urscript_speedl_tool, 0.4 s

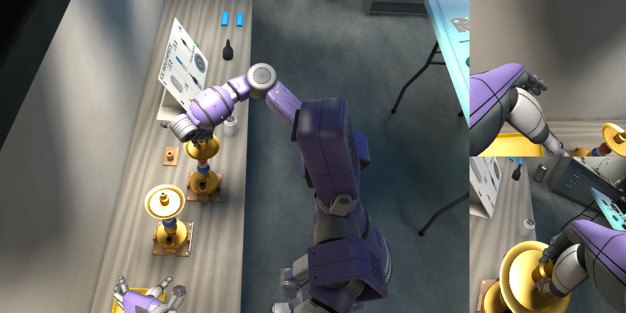R -97 1217 956, 0 100 1, 53 -1 85, 21, tips 15 26 124, 24 62 125, 7 63 125, -10 43 56. L -205 1049 382, -3 64 77, 100 0 4, 96, tips 15 12 123, 21 -106 124, 4 -106 125, -13 -107 122. Base. Camera 1522, 1 81 59, 100 -2 0

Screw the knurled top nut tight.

speedl(in_tool([0.000, 0.000, 0.000, 0.00, -0.01, -0.02]), a=5) # right
rq_move(193) # right
set_thumb([-0.009, -0.043, 0.011]) # right
set_index([0.003, 0.023, 0.007]) # right
set_middle([0.001, 0.027, 0.009]) # right
set_ring([0.000, 0.000, 0.000]) # right
speedl(in_tool([0.000, 0.000, 0.000, 0.00, 0.00, 0.00]), a=5) # left
rq_move(0) # left
set_thumb([0.000, 0.000, 0.000]) # left
set_index([0.000, 0.000, 0.000]) # left
set_middle([0.000, 0.000, 0.000]) # left
set_ring([0.000, 0.000, 0.000]) # left
set_base([0.000, 0.000, 0.000])
